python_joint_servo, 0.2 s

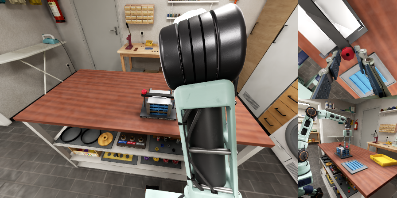R joints -43 24 -53 85 20 80 104, 517 45 158, 0 1 -100, 91 -42 0, 37. Torso joints 232. Base. Head 6 40. Camera 5 144 518, 76 8 -64, 11 -99 0
arm.servo_j([-0.756, 0.423, -0.922, 1.489, 0.347, 1.398, 1.823])
arm.gripper.move(0.037)
torso.move(0.232)
base.move(0.000, 0.000, 0.000)
head.move(0.106, 0.699)

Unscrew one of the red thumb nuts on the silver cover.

arm.servo_j([-0.798, 0.457, -0.999, 1.485, 0.392, 1.416, 2.199])
arm.gripper.move(0.020)
head.move(0.104, 0.698)
